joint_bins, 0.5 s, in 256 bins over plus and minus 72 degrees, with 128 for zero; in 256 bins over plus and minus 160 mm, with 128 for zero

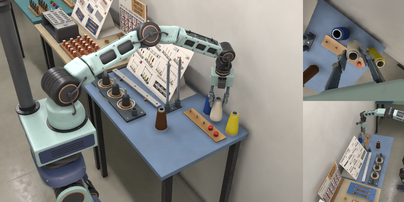R joints -9 71 -33 51 40 64 -74, 714 -29 121, 6 7 -100, 80 -60 0, 43. Torso joints 437. Base. Camera -187 -1024 1151, 38 69 -62, 87 -49 0

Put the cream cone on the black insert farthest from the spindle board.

107 97 129 183 126 107 123 61 128 128 128 128
